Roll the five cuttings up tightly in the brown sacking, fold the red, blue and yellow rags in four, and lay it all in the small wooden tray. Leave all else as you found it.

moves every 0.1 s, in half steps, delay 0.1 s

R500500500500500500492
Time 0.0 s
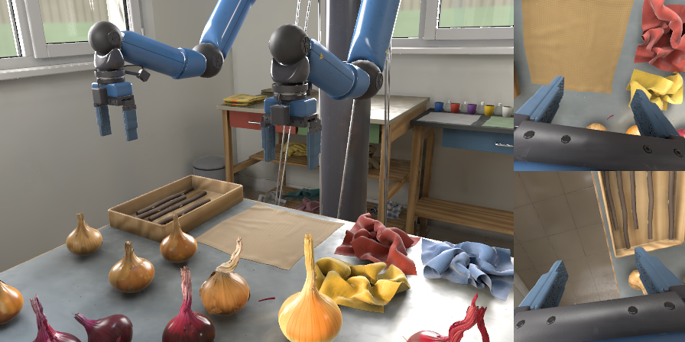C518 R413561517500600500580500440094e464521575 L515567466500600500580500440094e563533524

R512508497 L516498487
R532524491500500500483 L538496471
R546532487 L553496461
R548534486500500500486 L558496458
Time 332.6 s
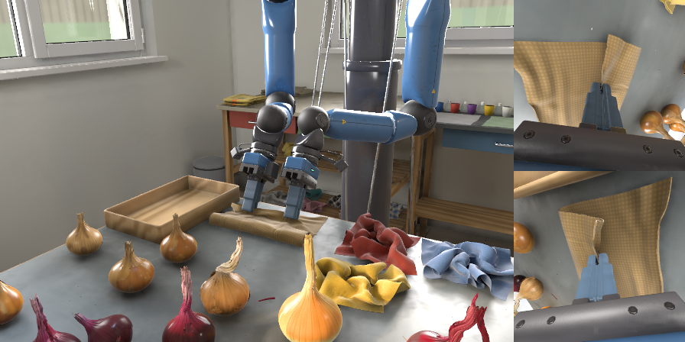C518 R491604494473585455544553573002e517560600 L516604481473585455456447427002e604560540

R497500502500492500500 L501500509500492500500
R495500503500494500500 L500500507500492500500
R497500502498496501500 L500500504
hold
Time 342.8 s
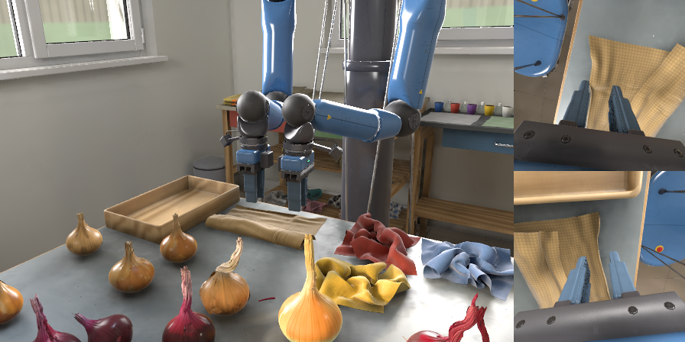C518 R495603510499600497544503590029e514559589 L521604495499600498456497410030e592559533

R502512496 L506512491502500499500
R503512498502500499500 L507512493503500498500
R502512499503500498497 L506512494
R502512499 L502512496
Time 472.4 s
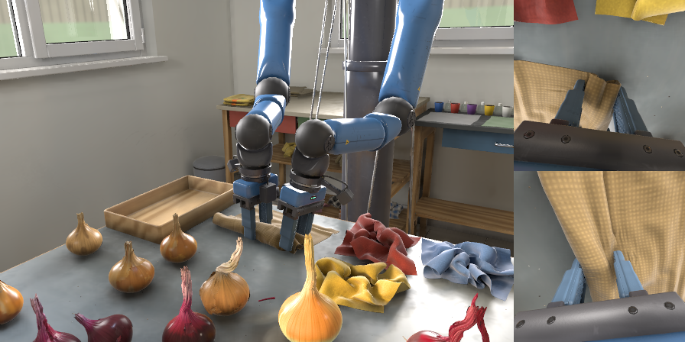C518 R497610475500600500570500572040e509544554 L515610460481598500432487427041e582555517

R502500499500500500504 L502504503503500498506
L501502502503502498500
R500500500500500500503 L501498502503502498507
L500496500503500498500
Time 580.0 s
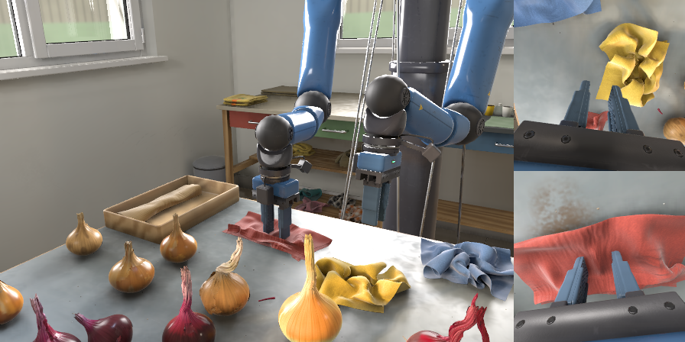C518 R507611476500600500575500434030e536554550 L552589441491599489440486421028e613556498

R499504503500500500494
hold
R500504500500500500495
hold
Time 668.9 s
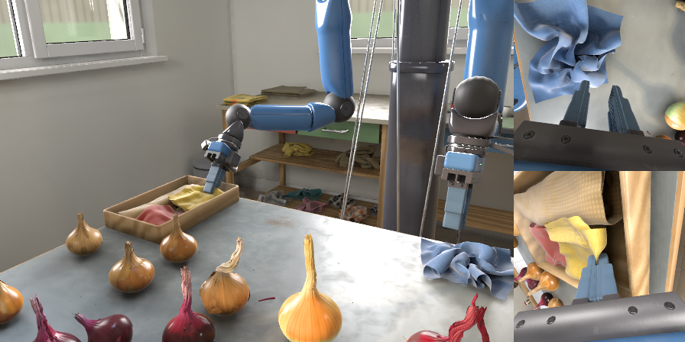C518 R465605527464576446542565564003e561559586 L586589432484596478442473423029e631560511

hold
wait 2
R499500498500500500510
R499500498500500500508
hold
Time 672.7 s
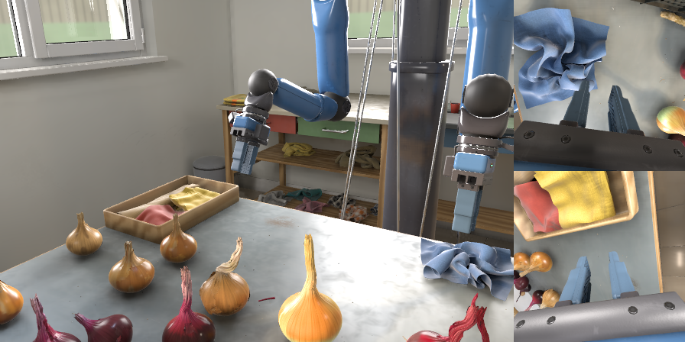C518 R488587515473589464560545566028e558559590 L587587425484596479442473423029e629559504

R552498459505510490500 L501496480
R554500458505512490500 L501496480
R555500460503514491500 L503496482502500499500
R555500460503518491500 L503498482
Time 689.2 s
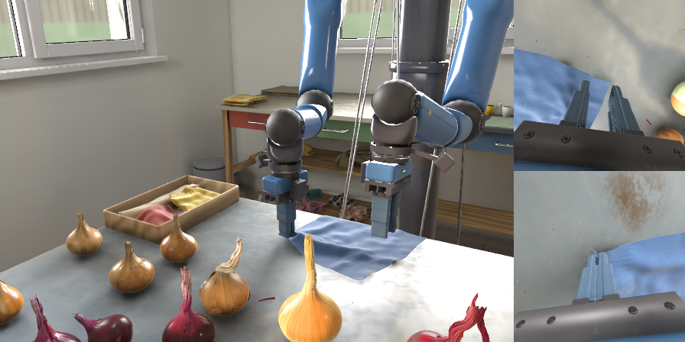C518 R512607471500600500571500570002e537553547 L553590430494599491440490421029e610553491

R466502498500488500500 L478502517503500498500
R466500498500488500500 L478502517
R466500498500488500500 L478504517
R468500499500490500500 L482504516502500499500
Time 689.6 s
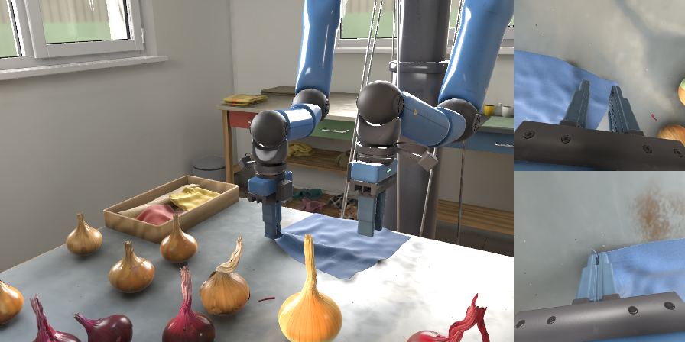C518 R504608471500600500564500577002e534551545 L548591434495600493440492420031e607552491

R481500500501494502500 L490502511
hold
L500500500
hold
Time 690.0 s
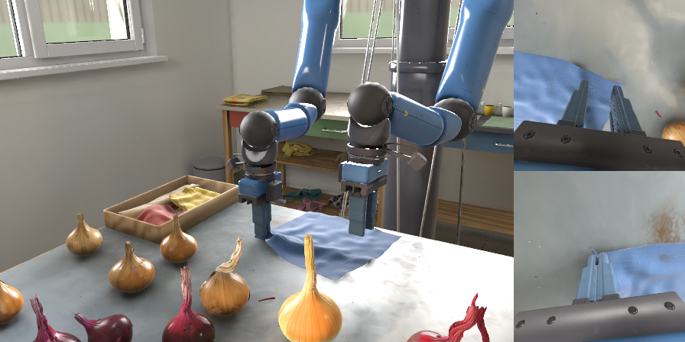C518 R499608471500600500560500580002e532550544 L545592436496600494440493420032e606552491

L500498500
hold
hold
hold
L488508496502502499500
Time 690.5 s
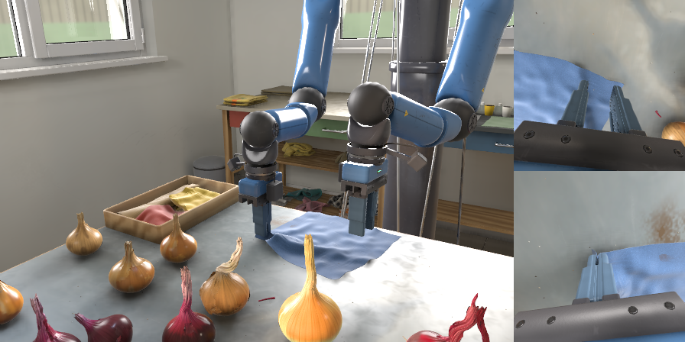C518 R499608471500600500561500580002e532550544 L545591436496600494440493420032e606552491

L474518493503504498500
L469520492503506498500
L471520492503506498500
L475520495502504499500
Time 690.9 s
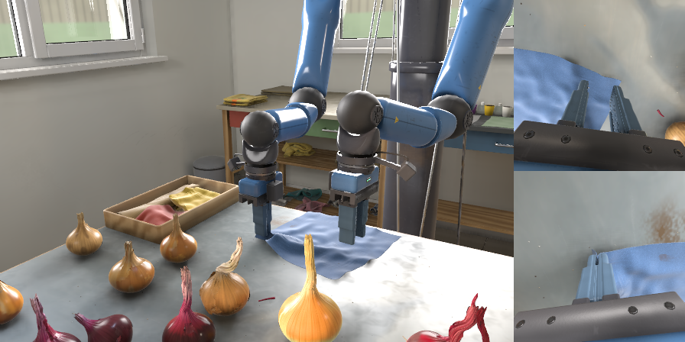C518 R499608471500600500561500580002e532550544 L540595435497600496437495422032e602550488

L480522494502504499500
L482522495503504498500
L483522496503504498500
L486522497502504499500
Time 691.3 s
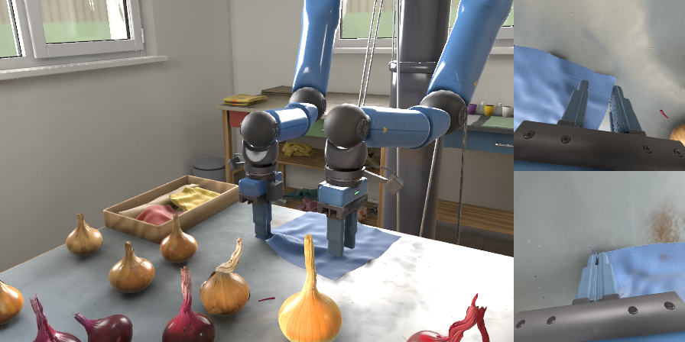C518 R500608471500600500561500580002e532550544 L535600433499600499435498424032e598547485

L489522498502504499500
L492524498502504499500
L493526500
L496524500500502500500
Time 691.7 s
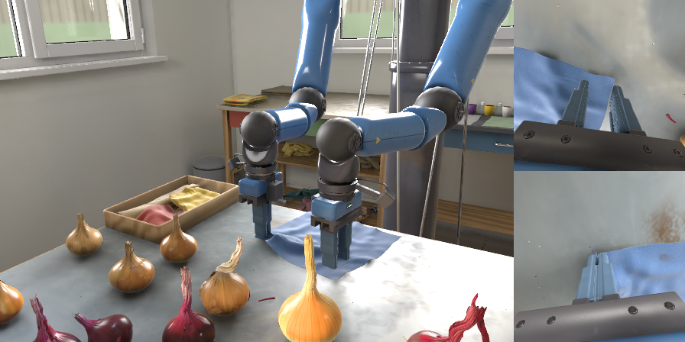C518 R499608471500600500561500580002e532550544 L533606433500600500433500426032e595545484

L497522499
L499518498498502501500
L500514500
L501512502
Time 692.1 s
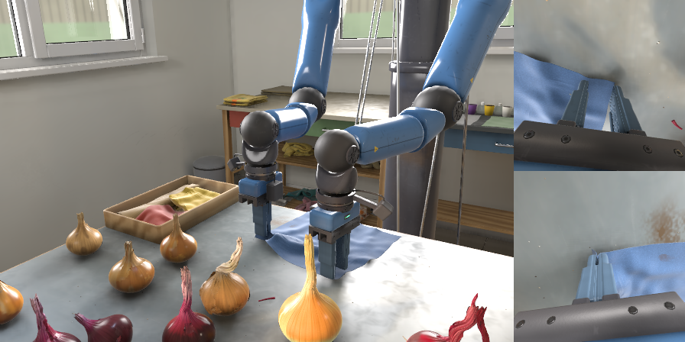C518 R499608471500600500561500580002e532550544 L532611433500600500432500427032e594544483

L501508502500500500497
hold
hold
L500504500500500500494
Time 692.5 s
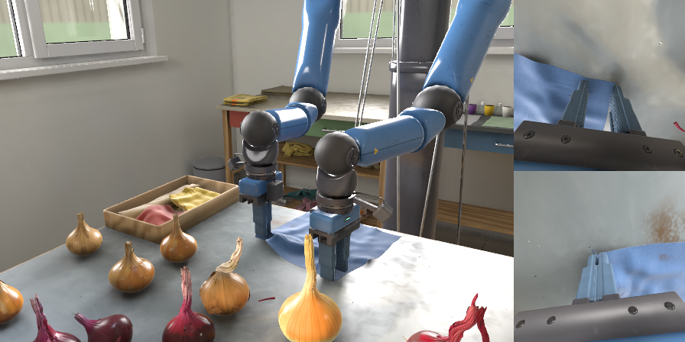C518 R500608471500600500561500580002e532550544 L532611433500600499432500427031e594544483

hold
R500500500 L500504500500500500497
hold
hold
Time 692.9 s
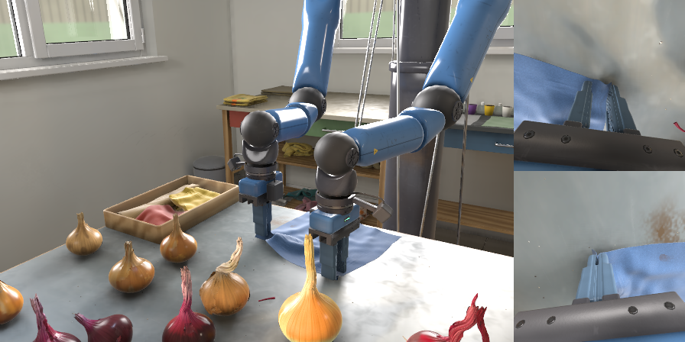C518 R500608471500600500561500580002e532550544 L532611433500600500432500427023e594544483

L500504500500500500496
hold
hold
L501504502500500500494
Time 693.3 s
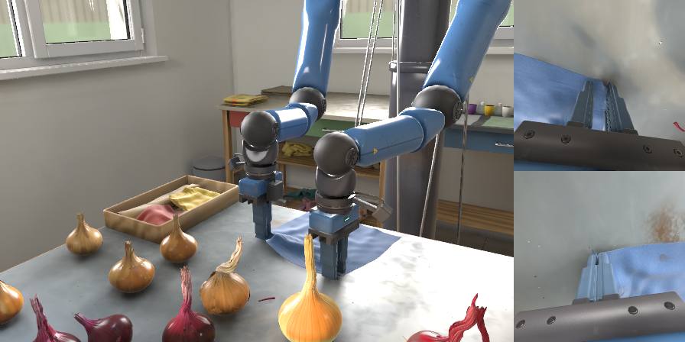C518 R500608471500600500561500580002e532551544 L532611433500600500432500427019e594544483

hold
L500504500500500500497
hold
L500504500500500500497
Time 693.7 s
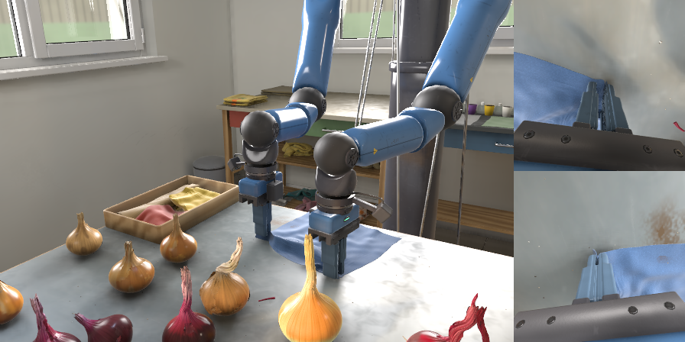C518 R500608471500600500561500580002e532551544 L532611433500600499432500427011e594544483

L500502500
L500502500500500500497
hold
hold
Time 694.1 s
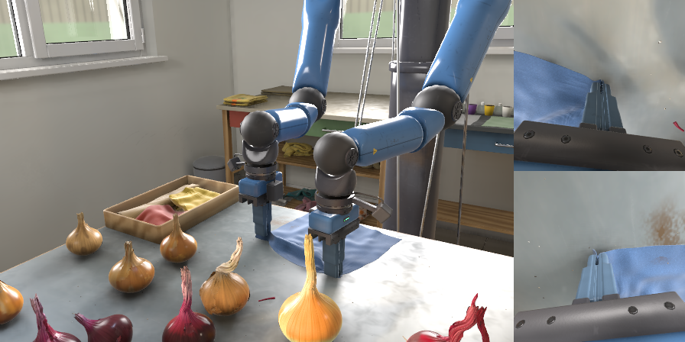C518 R500608471500600500561500580002e532551544 L532611433500600499432500427002e594544483

hold
hold
L500500500
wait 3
R492488495497500502500 L503484505499496503500
R485476488495500503500 L505466511496494505500
R482470488493500504500 L505460511493494504500
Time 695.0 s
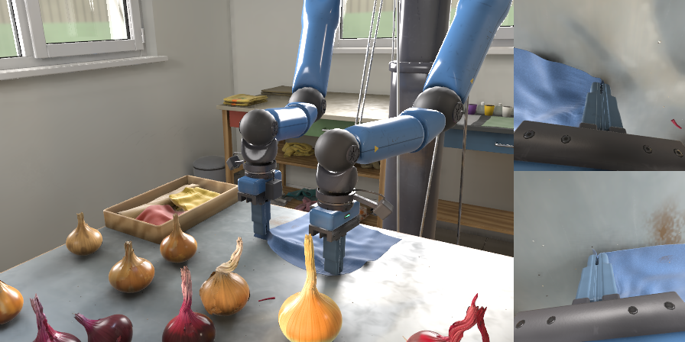C518 R498606470499600499561502580002e532551544 L532609433499600499433498426002e594544484

R484468489493500504500 L504460509493494504500
R483470492493498504500 L501460509494492506500
R483468492494498506500 L499462510494492506500
R485468495494500506500 L498460508493494504500
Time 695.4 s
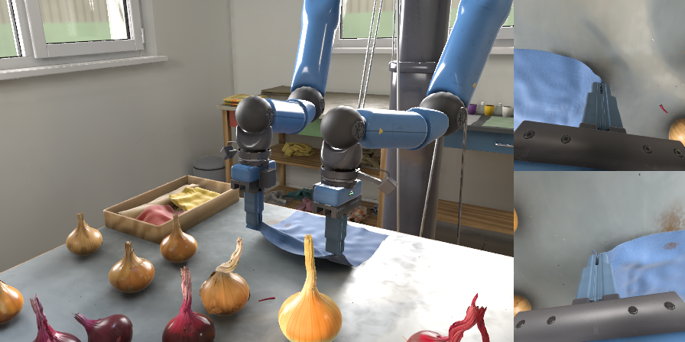C518 R494599468495600494560508580002e531550543 L533600436495600494437492423002e598548488

R486466497493500504500 L497460507493494504500
R487464501490500507500 L494460506493496507500
R488464503488500510500 L492460505489500509500
R487462506486500511500 L492460505487500509500
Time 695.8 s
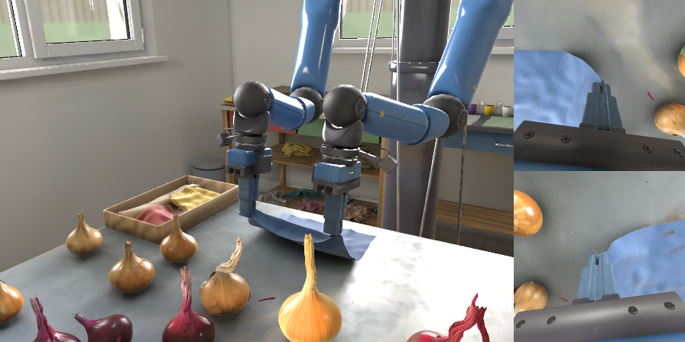C518 R491591467491599487559516579002e531551544 L532591437490599487441484421002e600550491

R485460507488500510500 L490460507485500510500
R487458509488500510500 L485458507486500511500
R485458507486500511500 L485458507488500510500
R485460507486500511500 L484460505488500510500
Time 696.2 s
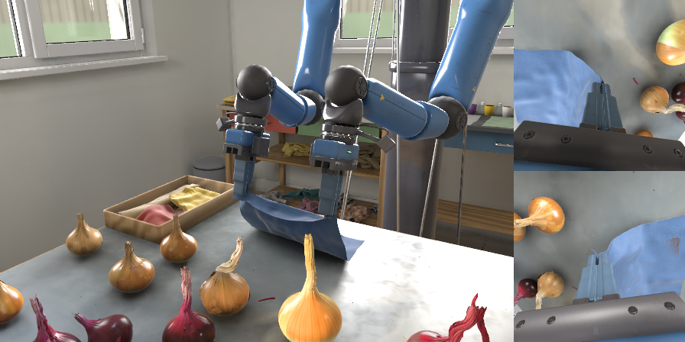C518 R488582469482596477558529576002e532553549 L529582438482596477442471424002e602551494

R485458507488500510500 L484460505486500511500
R485460507487500509500 L484460505486500511500
R487460506485500510500 L486462504488500510500
R488462503486500511500 L486464504487500509500
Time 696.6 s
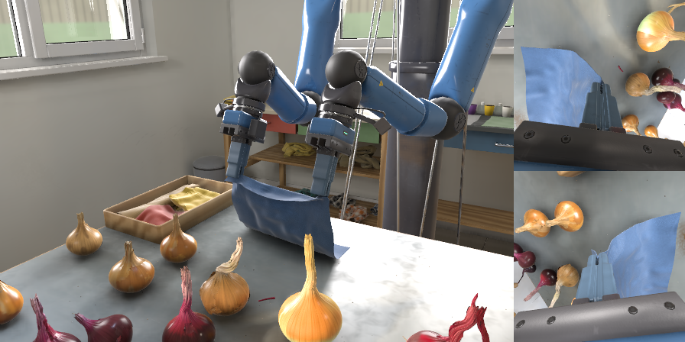C518 R485573470475591467555541573002e533554553 L526573439475591467445458427002e603552496

R487464501488500510500 L488464503485500510500
R485464503488500510500 L487464501486500511500
R487464501486500511500 L486464500488500510500
R486464500486500511500 L486464500486500511500
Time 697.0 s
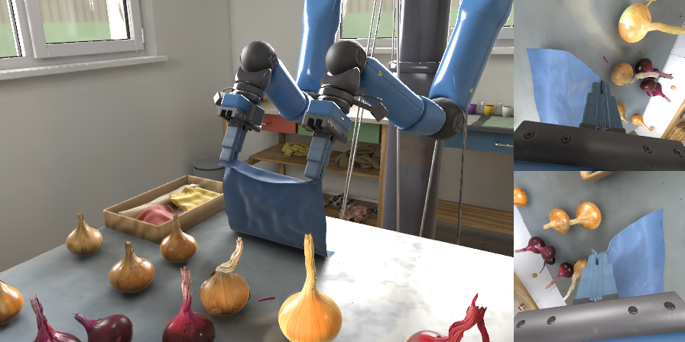C518 R482565471468585458551553568002e534555555 L522565440468585458449447432002e603553499

R484464498488500510500 L486464500486500511500
R484464498485500510500 L484464498486500511500
R484466498485500510500 L483466496487500509500
R484468498486500511500 L484468498487500509500
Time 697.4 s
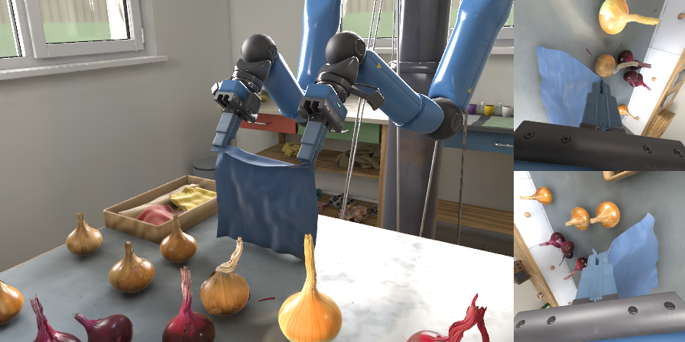C518 R479557470462577449546564561002e535556557 L519557440461577449454436439002e603553500

R486468497488502510500 L486468497488500510500
R492480498492502505500 L492480498493500507500
R497494499497500502500 L497494499497500502500
hold
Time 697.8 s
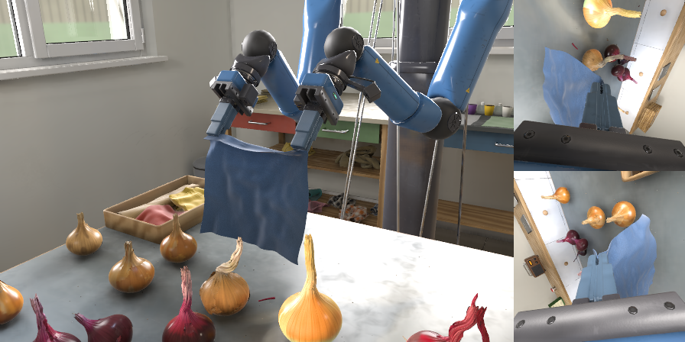C518 R476552470457571444543571556002e535556559 L517552439457571444457429443002e602553501

hold
hold
hold
hold
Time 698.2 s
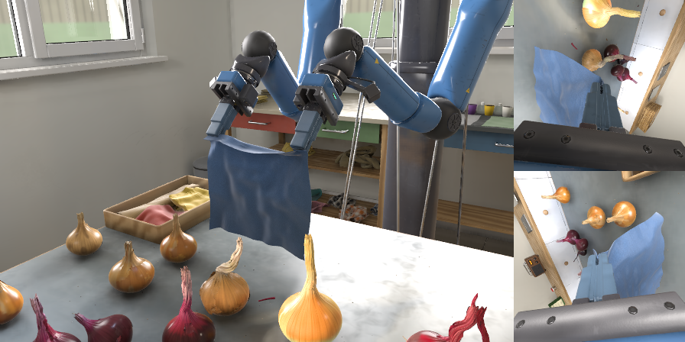C518 R476552470457571443543571556002e535556559 L516552439457571444457429444002e603553501

hold
hold
hold
hold
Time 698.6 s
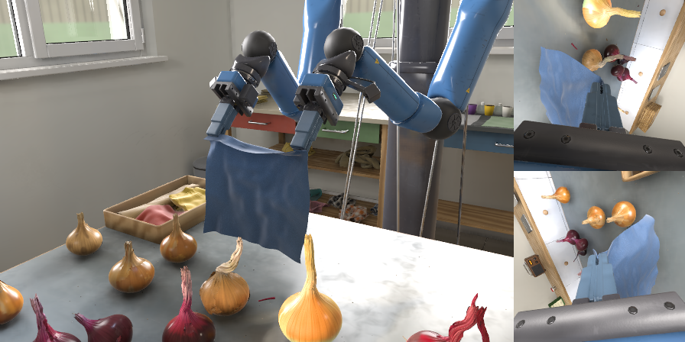C518 R476552470457571444543571556002e535556559 L517552439457571444457429444002e603553501

hold
hold
hold
hold
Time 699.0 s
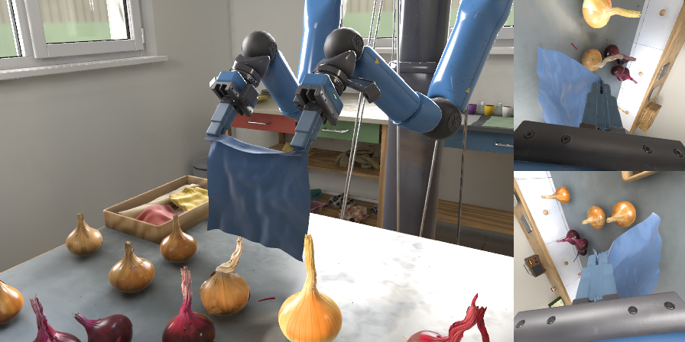C518 R476552470457571444543571556002e535556559 L517552439457571444457429444002e603553501

hold
hold
hold
hold
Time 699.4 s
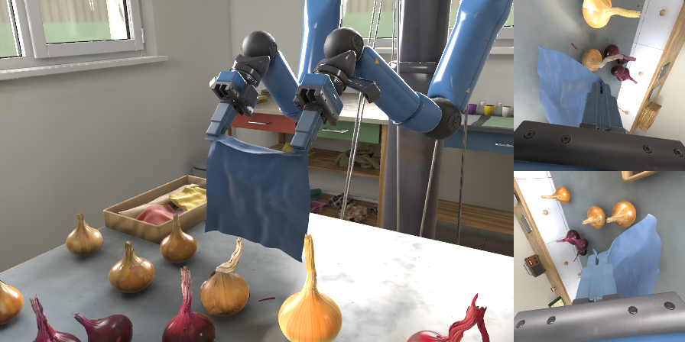C518 R476552470457571444543571556002e535556559 L517552439457571444457429444002e603553501

hold
hold
hold
hold
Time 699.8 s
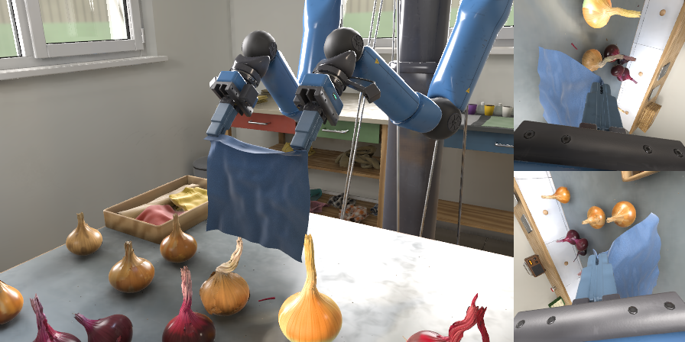C518 R476552470457571444543571556002e535556559 L517552439457571444457429444002e603553501

hold
hold
hold
hold
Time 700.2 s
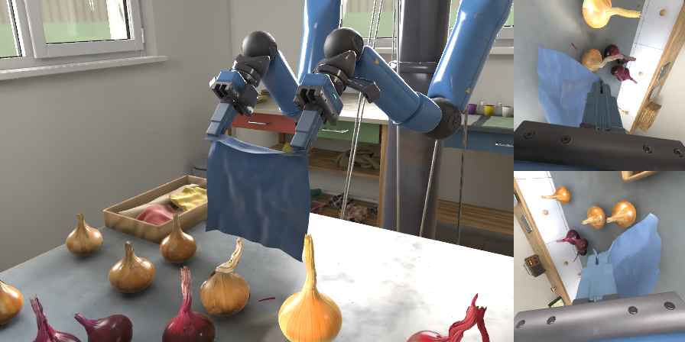C518 R476552470457571444543571556002e535556559 L517552439457571444457429444002e603553501

hold
hold
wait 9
R504508502502500499500 L504508502502500499500
R505518504503500498500 L506518506503500498500
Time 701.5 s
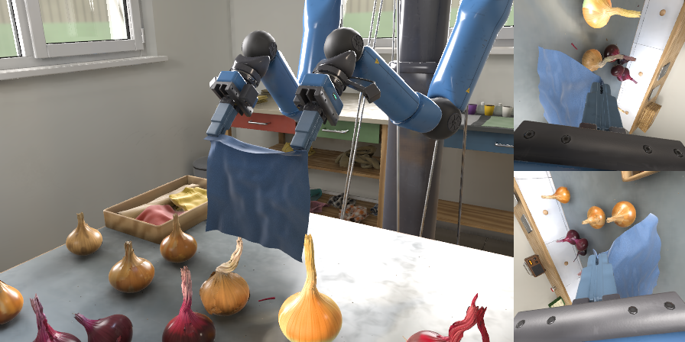C518 R476552470457571444543571556002e535556559 L517552439457571444457429444002e603553501

R505524508503500498500 L507524507503500498500
R507522510503500498500 L505522508503500498500
R508520509503500498500 L507520510503500498500
R509522511505500497500 L510520512503500498500
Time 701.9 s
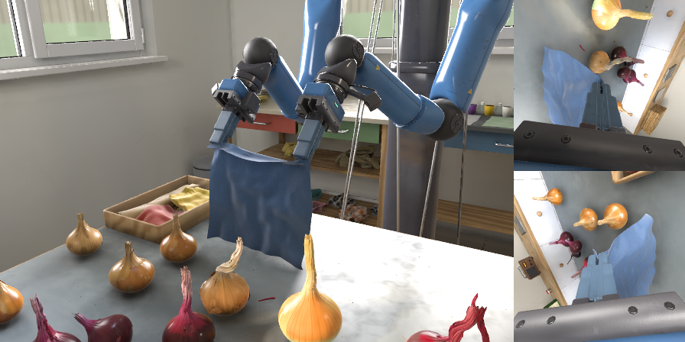C518 R477557472459573446544568558002e536557561 L518557441459573446456432442002e605554502

R511522514 L511522514502500496500
R513520516503500498500 L513520516502500496500
R514518517502500496500 L514518517503500498500
R515518519502500496500 L515518519503500498500
